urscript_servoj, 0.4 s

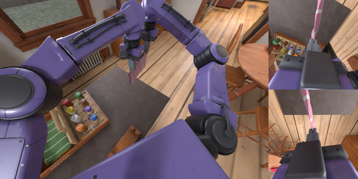R joints 105 50 97 78 -26 -145 -39, 554 -320 320, -1 0 -100, 81 59 0, 2. L joints 121 -19 81 50 -16 -118 53, 445 -174 319, 0 1 -100, -81 -59 -1, 2. Torso joints 731. Base. Head -25 55. Camera 115 -31 637, 52 -24 -82, -42 -91 0
servoj([1.8413, 0.8696, 1.7009, 1.3577, -0.4570, -2.5232, -0.6785]) # right
rq_move(249) # right
servoj([2.1160, -0.3347, 1.4191, 0.8651, -0.2835, -2.0516, 0.9326]) # left
rq_move(249) # left
set_torso([0.731])
set_base([0.000, 0.000, 0.0000])
set_head([-0.4373, 0.9601])

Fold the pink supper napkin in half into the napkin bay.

servoj([1.8419, 0.8674, 1.7002, 1.3571, -0.4573, -2.5227, -0.6776]) # right
rq_move(247) # right
servoj([2.1150, -0.3316, 1.4186, 0.8674, -0.2847, -2.0499, 0.9310]) # left
rq_move(247) # left
set_base([0.000, 0.000, 0.0101])
set_head([-0.4369, 0.9590])
